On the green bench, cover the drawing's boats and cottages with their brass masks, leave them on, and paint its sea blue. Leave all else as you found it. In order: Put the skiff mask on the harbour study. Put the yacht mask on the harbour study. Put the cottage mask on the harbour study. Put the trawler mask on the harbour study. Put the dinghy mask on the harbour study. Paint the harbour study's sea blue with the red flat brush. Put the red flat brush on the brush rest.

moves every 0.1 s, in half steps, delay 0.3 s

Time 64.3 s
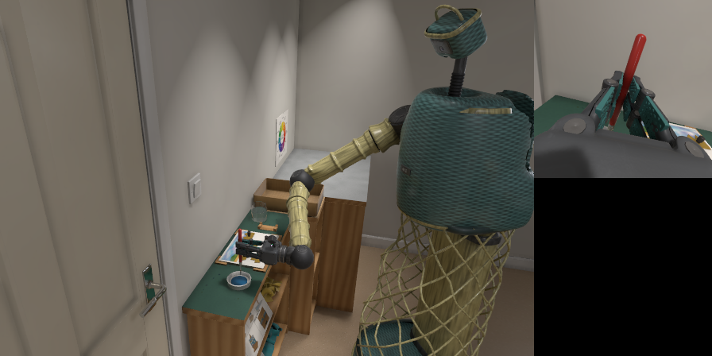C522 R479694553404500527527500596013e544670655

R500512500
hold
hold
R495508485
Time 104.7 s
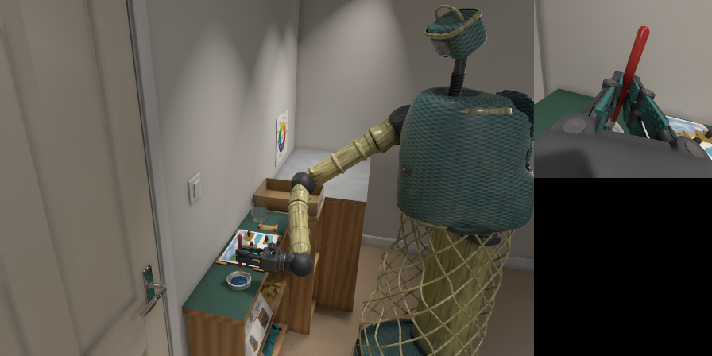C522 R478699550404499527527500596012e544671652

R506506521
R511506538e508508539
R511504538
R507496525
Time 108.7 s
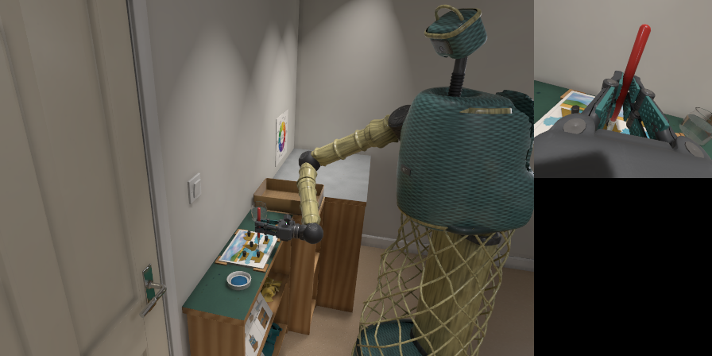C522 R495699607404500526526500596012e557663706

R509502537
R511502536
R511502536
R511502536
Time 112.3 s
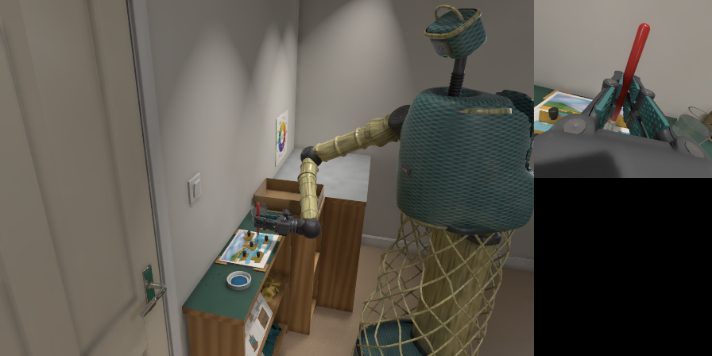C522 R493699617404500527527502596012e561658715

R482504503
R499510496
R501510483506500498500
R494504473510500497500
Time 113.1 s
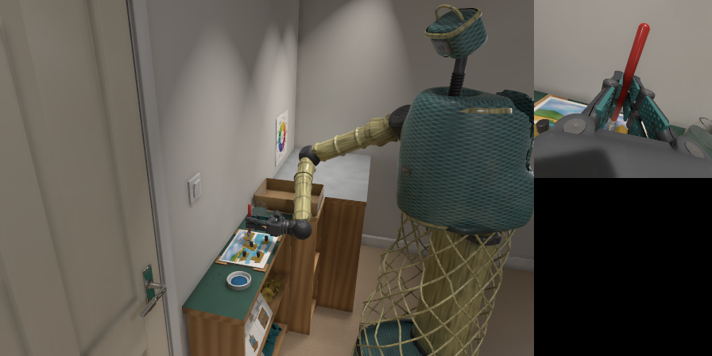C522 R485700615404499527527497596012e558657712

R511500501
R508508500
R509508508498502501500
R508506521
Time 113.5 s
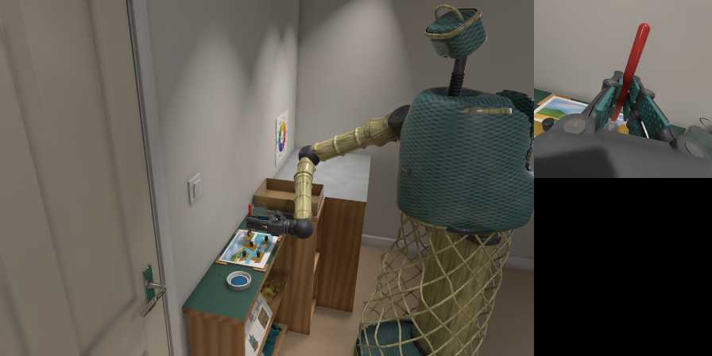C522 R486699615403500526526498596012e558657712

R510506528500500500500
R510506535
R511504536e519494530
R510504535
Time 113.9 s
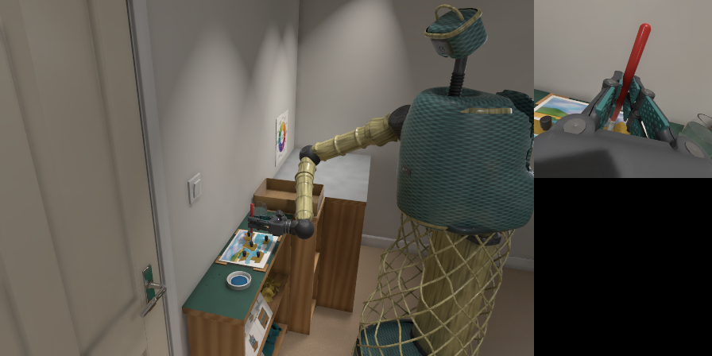C522 R487700617404500527527500596012e559657713

R510504535
R508504535
R510504535
R510504535
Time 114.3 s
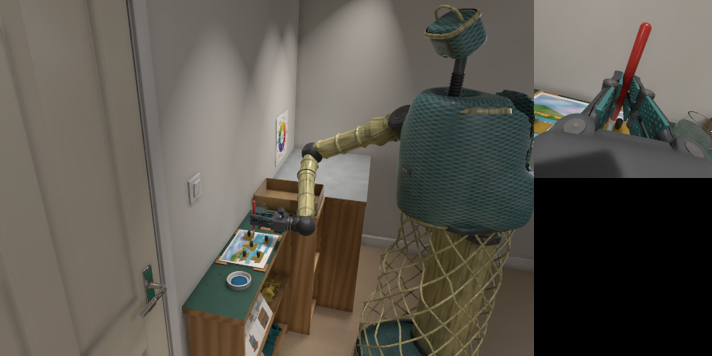C522 R490700624404499526526500596012e562656719

R510502535498500499500
R510502535494502500500
R507502523
R503502510500500500500
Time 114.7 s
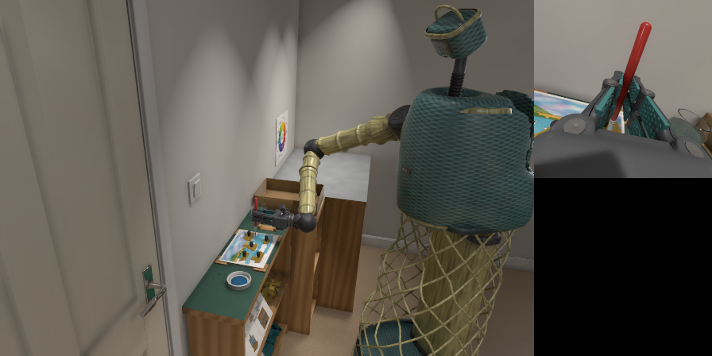C522 R491700632403499526526500597012e565653725

R501502504
hold
hold
hold
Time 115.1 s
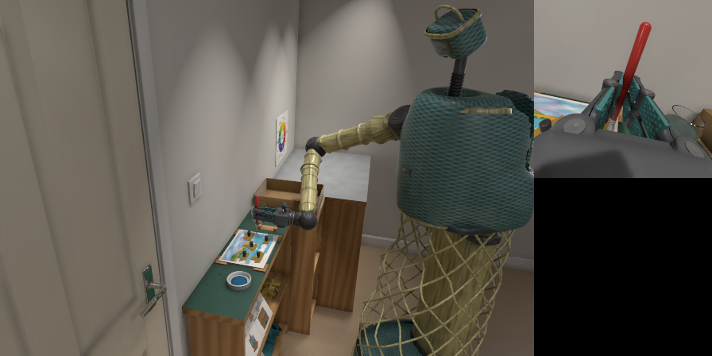C522 R493700636404500527527503596012e568651729

R499490496504500499500
R498476494508500498500
R499454496
R502440499e503478516
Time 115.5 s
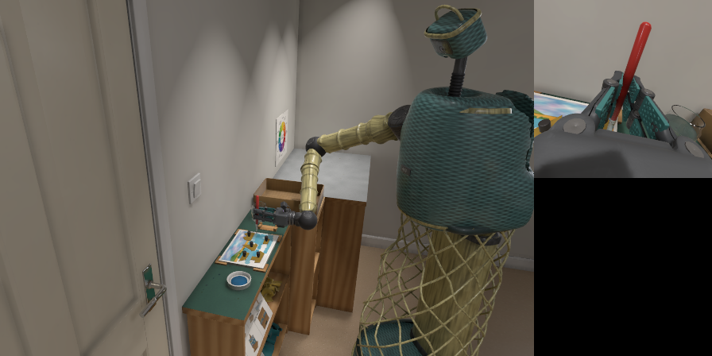C522 R493700636404500527527503596012e568651729

R501440510
R502452527
R503464551
R505470572
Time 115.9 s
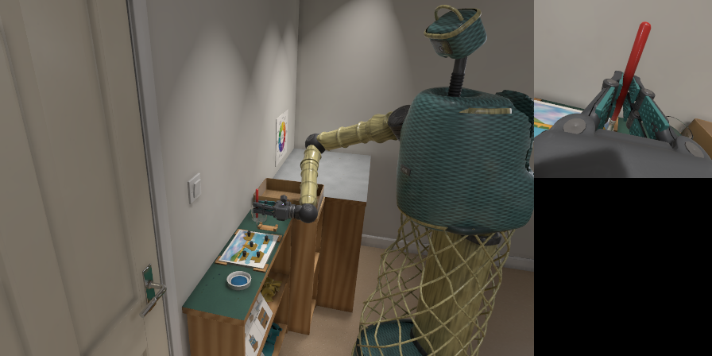C522 R493690636404500527527500596012e568647731

R505470586
R506472592
R505480594e564446560
R504488593e564452554
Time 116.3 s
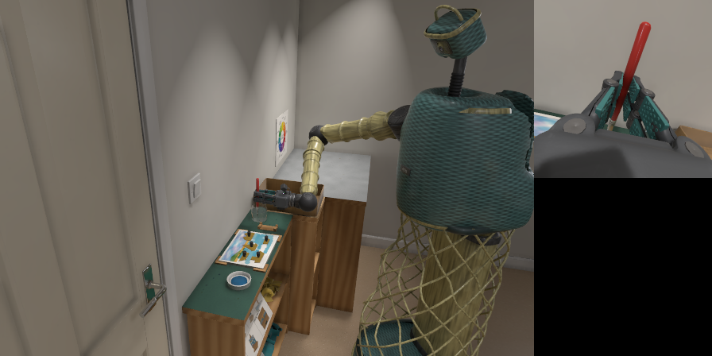C522 R493682648404500526526500596012e573638740

R506496584
R505506567
R503524545
R501540525
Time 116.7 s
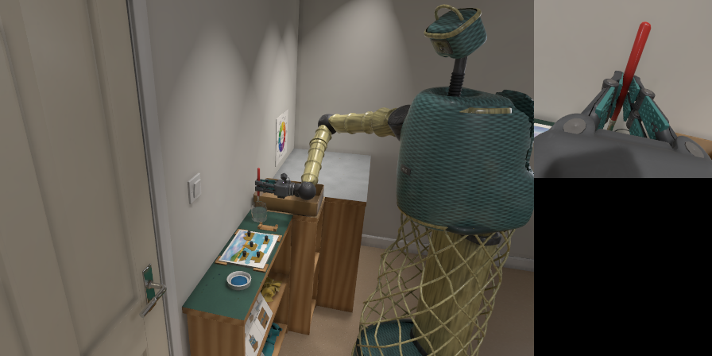C522 R494678671404500526526500596012e589623756

R501556510
R501564502
R501552498
R501530498
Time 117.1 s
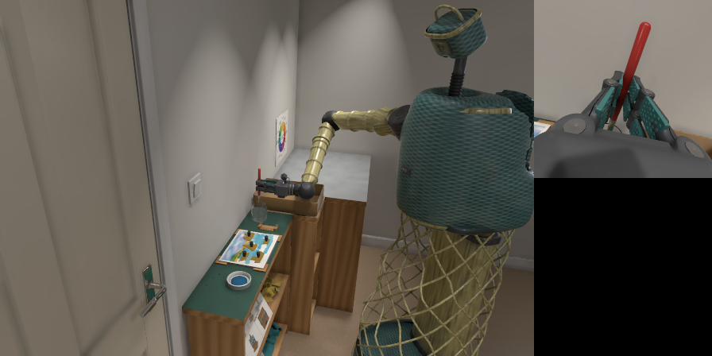C522 R494685678404500526526500596012e592622758

R501502498
R501476498
R500448500
R499432498e522474518
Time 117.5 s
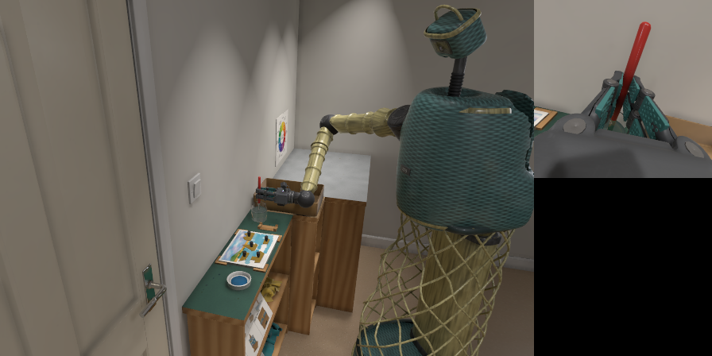C522 R494694678404500526527500596012e589627755

R500436492
R501452481
R494470460
R489488436
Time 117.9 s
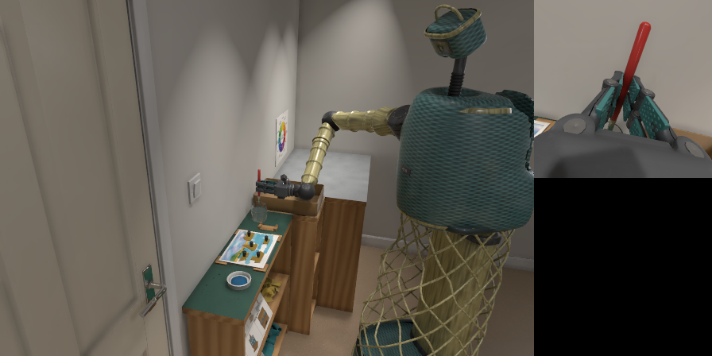C522 R494682677404500526526500596012e592622758

R488502416
R488508401
R488510395
R488510395e436560431
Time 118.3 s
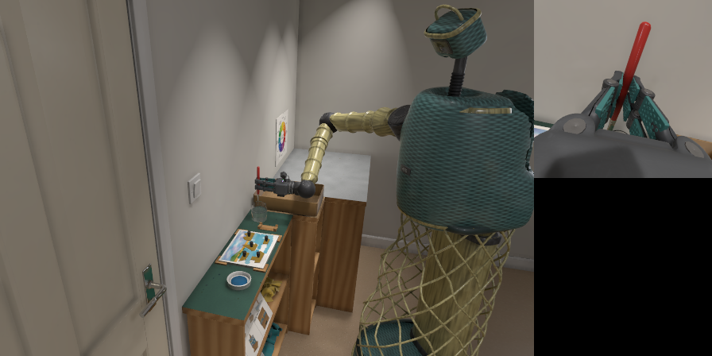C522 R492678665404500526526500596012e585626752

R488512395e441560428
R488512395e442556423
R486512396e443550419
R486512396e446548416
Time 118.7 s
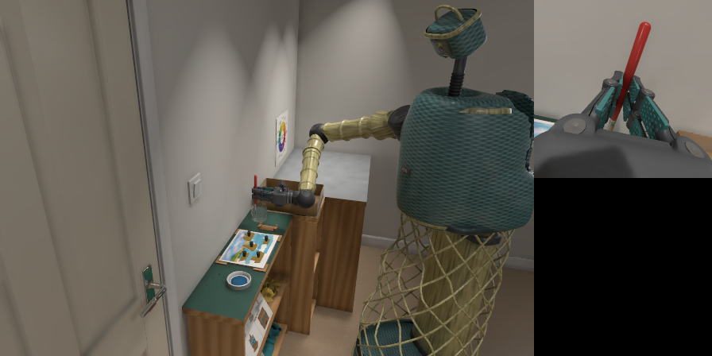C522 R490680645404500527527500596012e574636741

R488512395e449546413
R488512395e453542412
R488512395e458540408
R488512395
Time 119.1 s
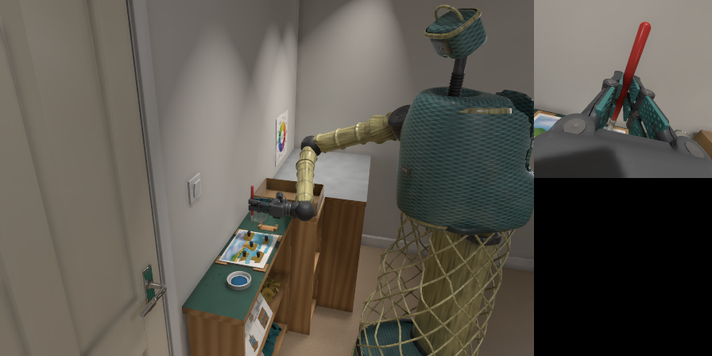C522 R487683619404500527527500596012e558650719

R488512395
R486512398
R486512398
R488512397e478528404
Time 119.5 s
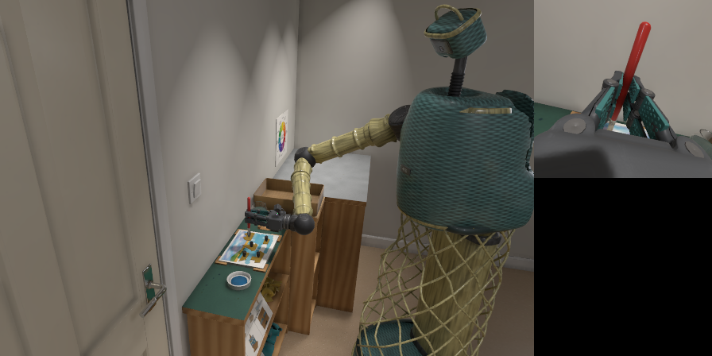C522 R485686599404500527527500596012e552657703

R488512397e484528403
R488512397e486524402
R488510403
R490514415
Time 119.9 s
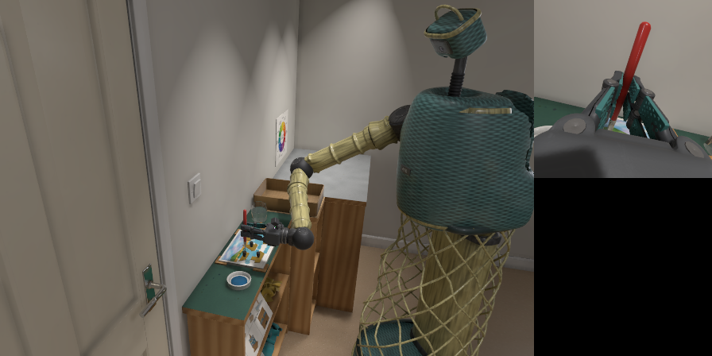C522 R482689576404500527527500596012e545663681

R493524440
R497534463
R499534484
R499530496
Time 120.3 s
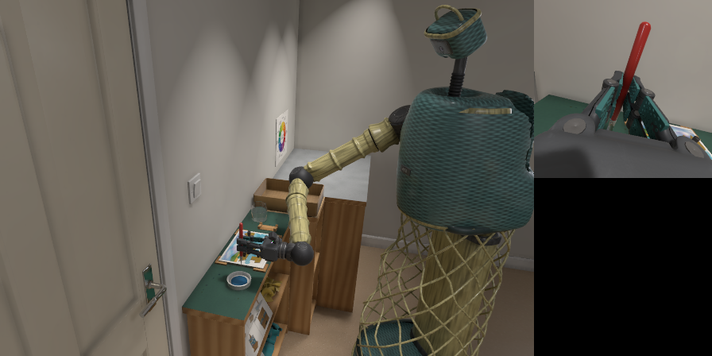C522 R479693555404500527527500596012e543668658

R500518500
hold
hold
R502506499
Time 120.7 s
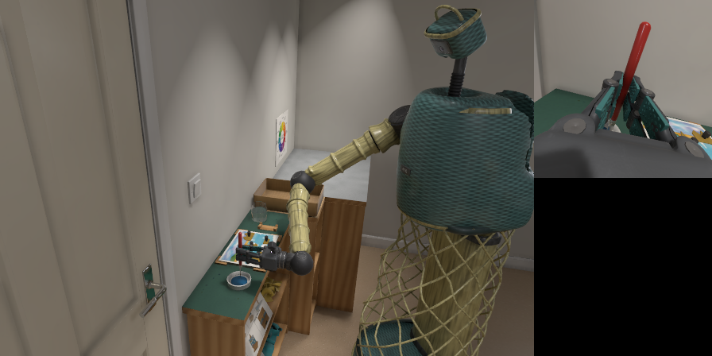C522 R479699553404500527527500596012e544670655

R499514498
R495510485
R493508469
R490508459
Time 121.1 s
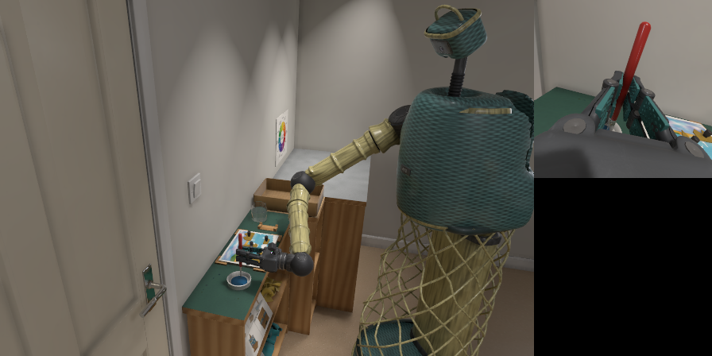C522 R479700553404500527527500596012e544670655

R489508464
R498508492
R508506521
R511506536
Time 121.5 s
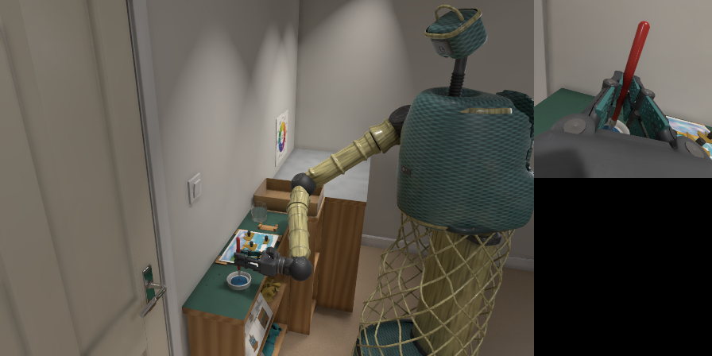C522 R477700547404499527527499596012e544670649

R509506537e508506535
R503506510
R494506481
R489506464
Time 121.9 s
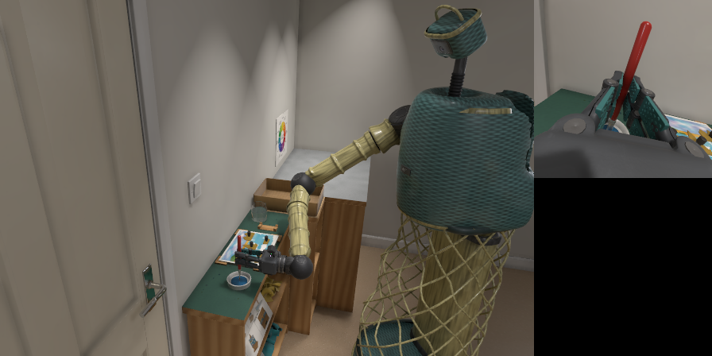C522 R478700551403500526526501597012e544670651

R489506464
R500506492
R508506521
R511506536
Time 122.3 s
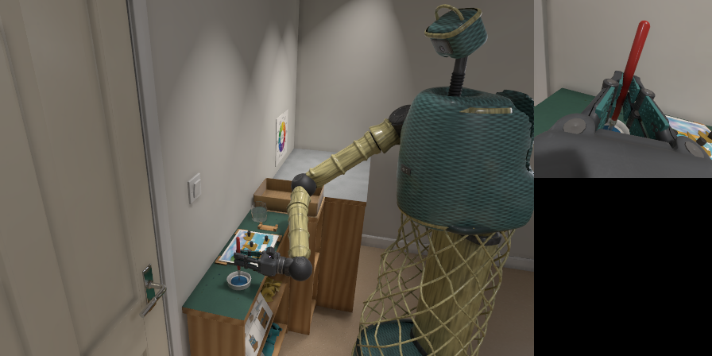C522 R477700547404499527527499596012e545671649

R509504539
R505496525
R501488510
R500486500
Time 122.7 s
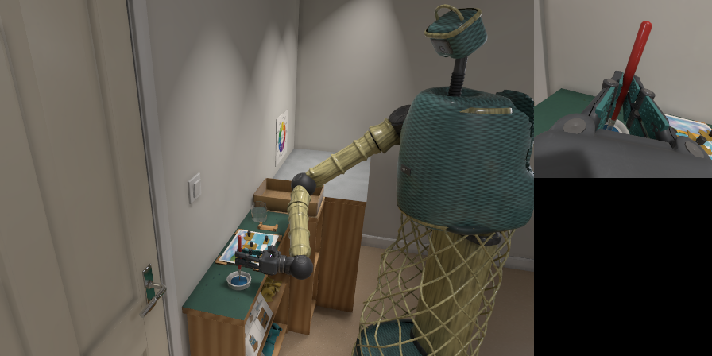C522 R479700551403500526526501597012e545671651

hold
hold
hold
R501490504498500501500
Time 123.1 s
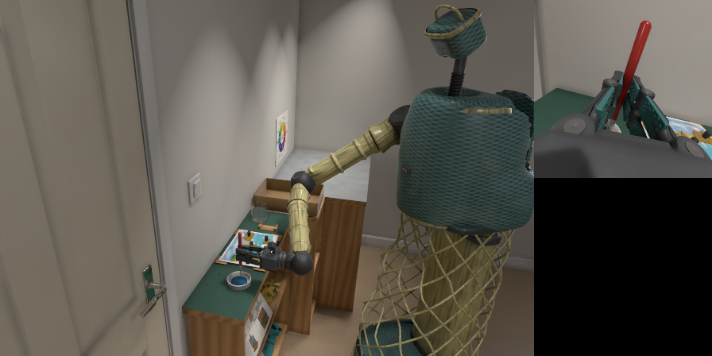C522 R479698553404500527527500596012e544670655

R501478510494500502500
R499464519
R496458530
R494466550
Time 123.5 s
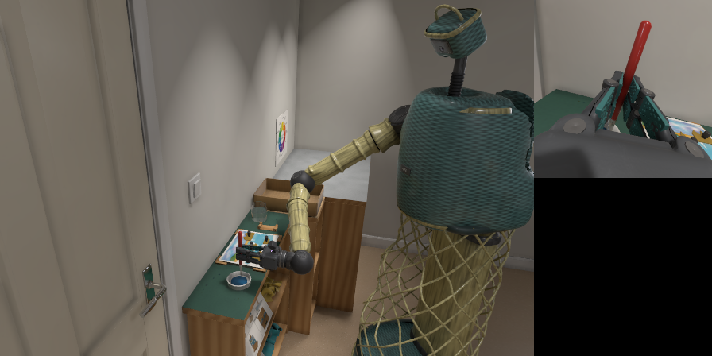C522 R479696554404500527527502596012e544669656

R493480567
R490488578e508488575
R490494580e512490576
R494504564
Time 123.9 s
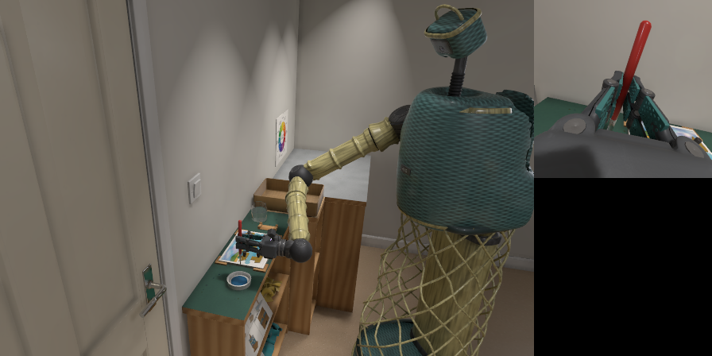C522 R478690562404500526526503596012e543666663

R498516542501500504500
R500536521501502502500
R499548511
R499544504499500498500
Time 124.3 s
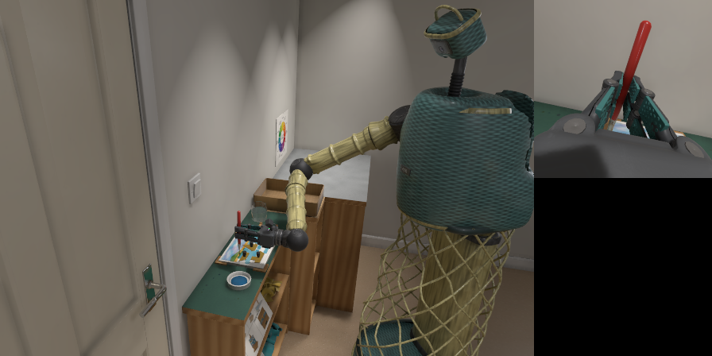C522 R476690578403499526526503596012e545663680

R501530502
R506520498
R507516496
hold
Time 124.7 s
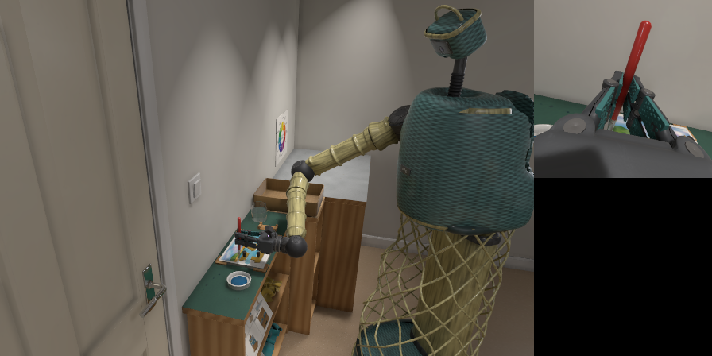C522 R476698580404499527527503596012e547666680

R504502499
R512498505
R517496509
R516502506
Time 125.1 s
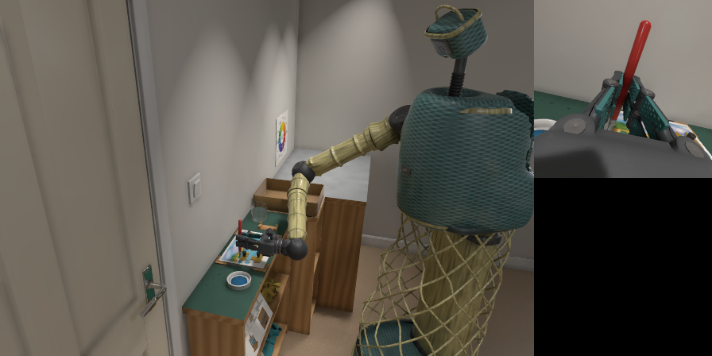C522 R477700580404499527527503596012e547667679

R510508499502500499500
R504504493506500498500
R502502491509500495500
R512498499501500498500
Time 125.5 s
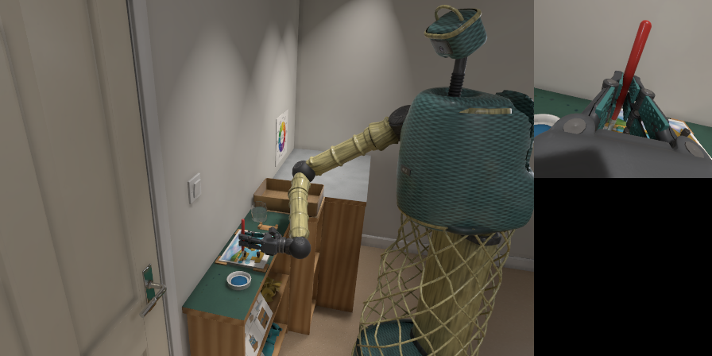C522 R480700581404500527527503596012e548667681

R528496509494500502500e513510515
R533496511494500502500
R529498506
R519504501
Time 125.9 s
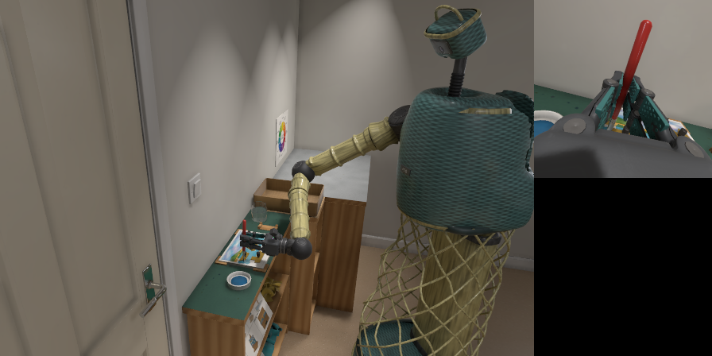C522 R483700581404500526526501596012e548667681

R511510495
R501508483506500498500
R496506474509500495500
R496504478505500496500
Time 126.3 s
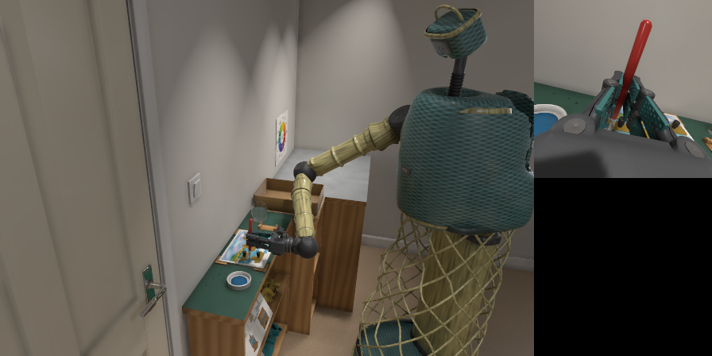C522 R487700581404499527527502596012e550669682

R498502486
R504500493
R511498495
R512502497
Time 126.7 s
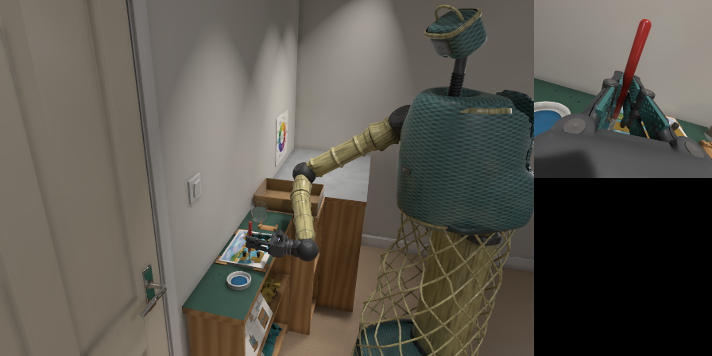C522 R487700578404499527527496596012e548668679

R510508499
R509508510494500502500
R509508522490500501500
R506504521494500500500
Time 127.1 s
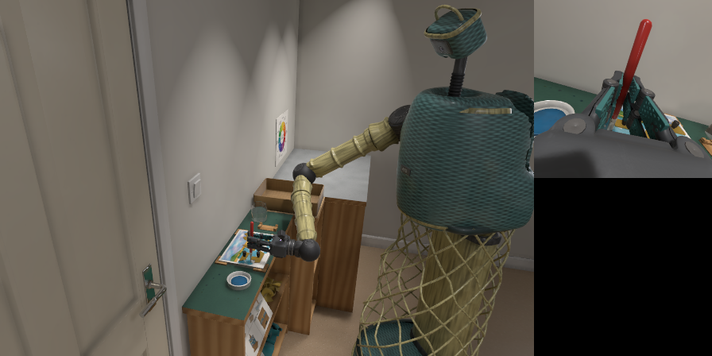C522 R489700577404499527527497596012e548669678

R503502512
R501498504
R501494498
R504492486
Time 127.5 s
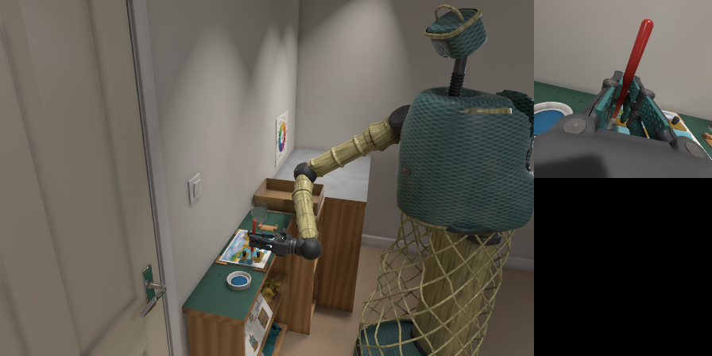C522 R490700580404499526526504596012e550669682

R508496477
R509506481
R508514491
R505510494
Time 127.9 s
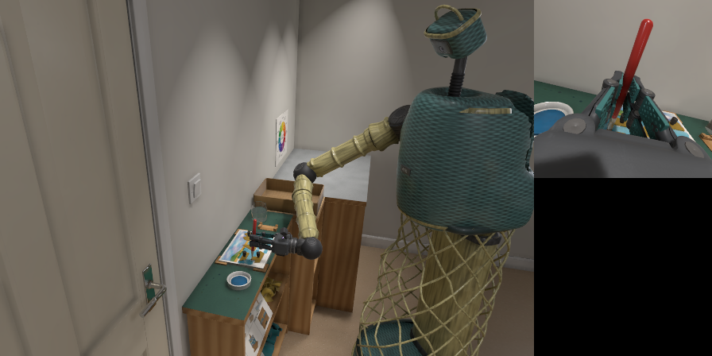C522 R491700579404500527527503596012e549669681

R501506496
R498504494
R500502494
R508498498
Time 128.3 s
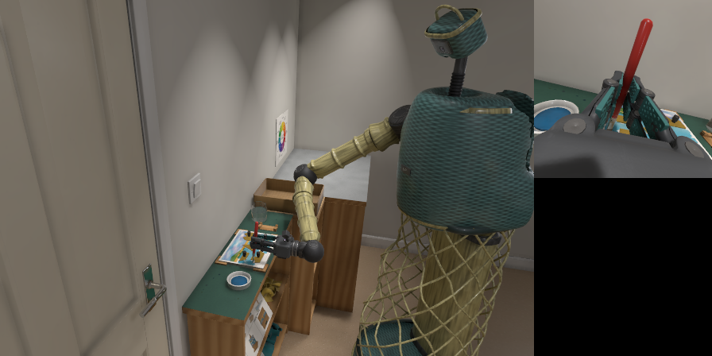C522 R492701577404499527527502596012e549670678

R515496502
R515502502
R510508499
R505508494
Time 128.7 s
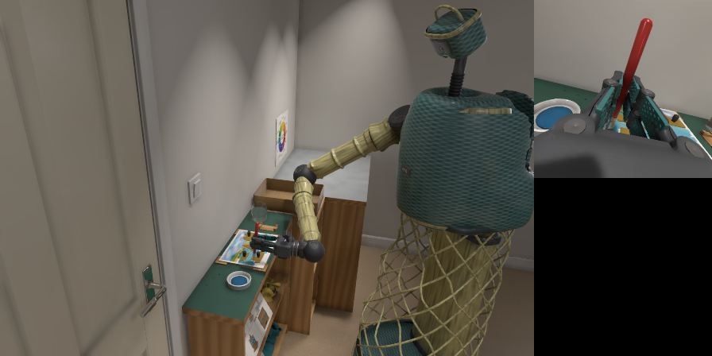C522 R493700576404500527527502596012e549670677

R500508494
R498506494
R498506494
hold
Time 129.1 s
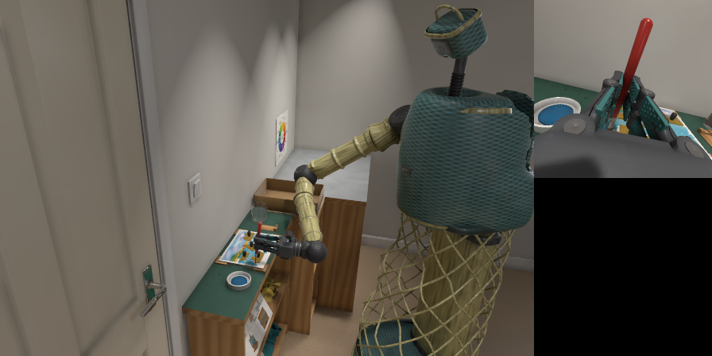C522 R495701576404499527527502596012e549671677

hold
hold
R509502489501500496500
R520500482507500494500e505510488
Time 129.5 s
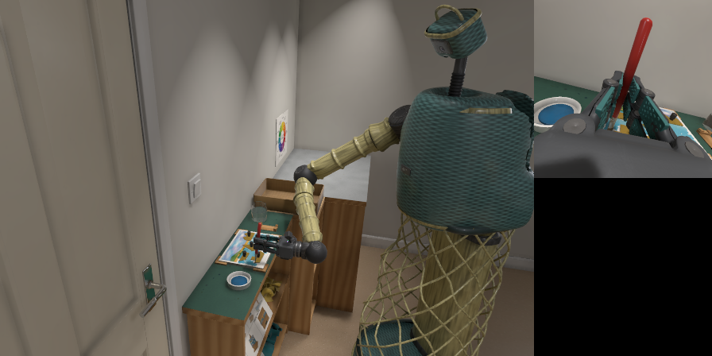C522 R495701575404499527527501596012e549671677

R527496486505500494500e518524499
R529494498e528532510
R518500503499500498500e520522511
R504508505499500498500
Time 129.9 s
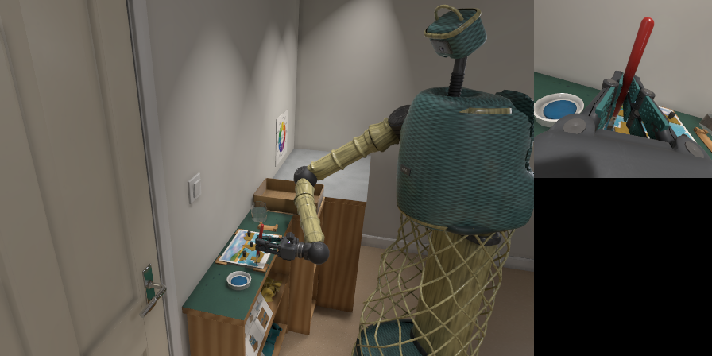C522 R497701573404500527527498596012e550672675

R500508508498500499500
R503504518
R506504527499500498500
R506504534501500496500
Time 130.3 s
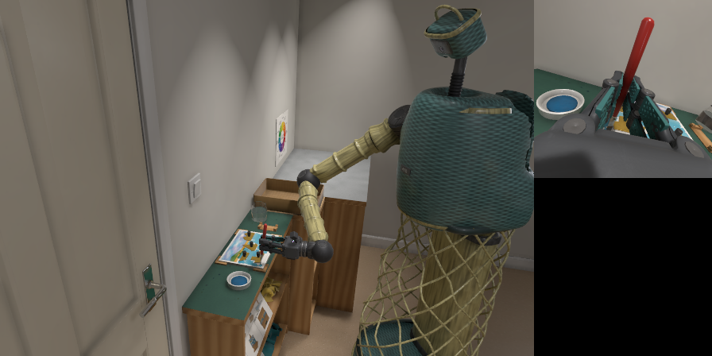C522 R500701574404502527527498596012e554676677

R506504534
R508504533503502495500
R508504533
R506504534501500498500
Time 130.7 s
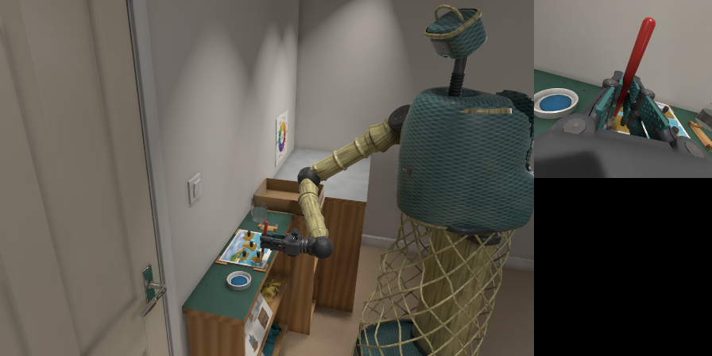C522 R501701579403503526526500597012e555675682

R506504534
R508504533503502497500
R508504533503502497500
R508504533
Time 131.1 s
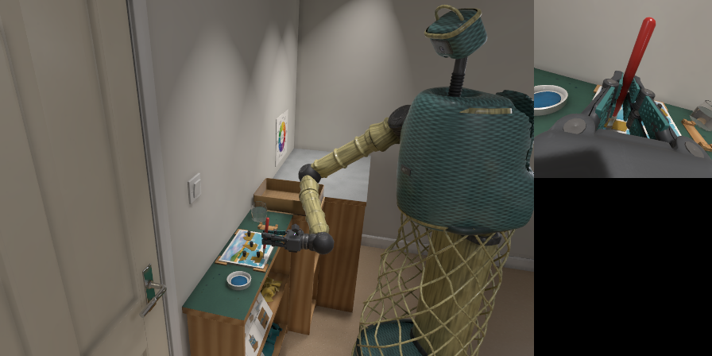C522 R503701587404505526526500597012e557673690

R508504533
R510504533e515496529
R509504531
R509502531
